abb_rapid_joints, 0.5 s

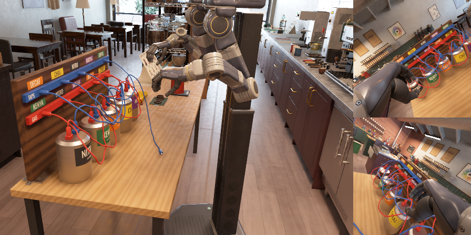R joints -4 -21 68 128 87 -96 -57, 292 -273 397, 36 30 -88, 79 41 47, 26, tips 15 26 124, 21 67 125, 4 67 125, -13 68 121, -27 70 109. L joints -8 -27 67 129 90 -90 -57, 292 269 397, 36 -30 -88, -78 41 -46, 26, tips 15 -26 124, 21 -67 125, 4 -68 125, -12 -68 122, -28 -70 110. Torso joints 826. Base. Camera 397 1371 734, -13 -92 -37, -99 13 4
T_ROB_R: MoveAbsJ [-4.1,-21.3,67.5,128.0,87.4,-96.1,-56.7], vmax, fine, tool0;
T_ROB_R: g_MoveTo 26.2;
T_ROB_R: Set_thumb [15.1,26.2,124.0];
T_ROB_R: Set_index [20.7,67.4,125.1];
T_ROB_R: Set_middle [3.6,67.2,125.3];
T_ROB_R: Set_ring [-12.6,68.3,121.3];
T_ROB_R: Set_little [-27.4,69.7,109.3];
T_ROB_L: MoveAbsJ [-7.7,-27.1,67.1,129.0,89.6,-89.7,-56.7], vmax, fine, tool0;
T_ROB_L: g_MoveTo 26.4;
T_ROB_L: Set_thumb [15.2,-26.1,124.4];
T_ROB_L: Set_index [20.9,-67.3,125.3];
T_ROB_L: Set_middle [3.8,-67.6,125.4];
T_ROB_L: Set_ring [-12.3,-67.7,121.5];
T_ROB_L: Set_little [-27.7,-69.6,109.6];
Set_torso [826.2];
Set_base [0.0,0.0,0.0];

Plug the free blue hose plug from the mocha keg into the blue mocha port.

T_ROB_R: MoveAbsJ [-3.9,-21.4,67.6,127.9,87.7,-96.2,-57.0], vmax, fine, tool0;
T_ROB_R: g_MoveTo 26.5;
T_ROB_R: Set_thumb [15.0,26.3,124.0];
T_ROB_R: Set_index [20.8,67.9,125.1];
T_ROB_R: Set_middle [4.3,67.2,124.6];
T_ROB_R: Set_ring [-12.6,68.6,121.3];
T_ROB_R: Set_little [-27.4,69.9,109.3];
T_ROB_L: MoveAbsJ [-7.1,-27.4,66.7,129.3,89.9,-89.5,-56.9], vmax, fine, tool0;
T_ROB_L: g_MoveTo 26.6;
T_ROB_L: Set_thumb [15.3,-25.5,124.2];
T_ROB_L: Set_index [21.1,-67.1,125.3];
T_ROB_L: Set_middle [4.1,-68.3,125.6];
T_ROB_L: Set_ring [-12.3,-67.7,121.6];
T_ROB_L: Set_little [-27.7,-69.7,109.6];
Set_base [-4.8,-0.7,0.0];
